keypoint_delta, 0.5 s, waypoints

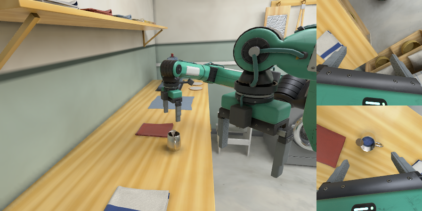R 43 335 808, -1 100 1, 41 2 -91, 106. L 170 236 336, 0 100 0, 53 0 -85, 110. Camera 522, -2 34 94, 100 5 0

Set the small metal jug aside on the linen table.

R503522488565492522409506515 L500500500500500500500500499
